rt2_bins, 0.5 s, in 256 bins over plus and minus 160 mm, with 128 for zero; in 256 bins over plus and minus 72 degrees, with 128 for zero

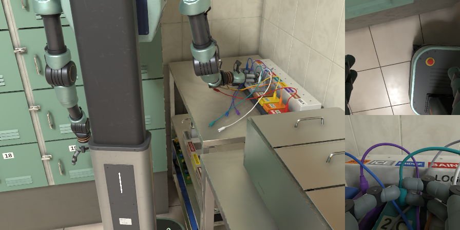R 519 -533 951, 50 -86 -7, -87 -50 1, 4, tips 0 -12 130, 12 8 131, -12 10 131. L 215 265 607, 15 3 -99, 0 -100 -3, 126, tips 0 75 145, 12 -74 147, -12 -74 147. Base. Camera -1131 -301 1641, 87 10 -49, 10 -99 -3

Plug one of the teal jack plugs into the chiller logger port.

0 130 125 140 128 128 128 254 128 128 128 128 128 128 128 128 128 128 128 128 128 128 128 0 128 128 128 128 128 128 128 128 128 128 128 128
